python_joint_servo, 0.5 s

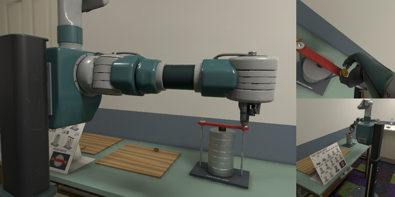R joints 83 84 -79 93 85 -56 7, 542 -447 246, 1 0 -100, 100 7 1, 30, tips 15 25 125, 23 70 125, 6 70 125, -10 40 66, -21 39 60. Torso joints 723. Base. Camera -368 -553 416, 84 53 -10, 53 -85 2
arm.servo_j([1.450, 1.458, -1.387, 1.628, 1.487, -0.983, 0.120])
arm.gripper.move(0.030)
arm.move_thumb(0.015, 0.025, 0.125)
arm.move_index(0.023, 0.070, 0.125)
arm.move_middle(0.006, 0.070, 0.125)
arm.move_ring(-0.010, 0.040, 0.066)
arm.move_little(-0.021, 0.039, 0.060)
torso.move(0.723)
base.move(0.000, 0.000, 0.000)

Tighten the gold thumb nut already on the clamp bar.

arm.servo_j([1.408, 1.262, -1.280, 1.147, 2.069, -1.395, -1.169])
arm.gripper.move(0.023)
arm.move_thumb(0.015, 0.025, 0.124)
arm.move_index(0.023, 0.064, 0.125)
arm.move_middle(0.006, 0.062, 0.125)
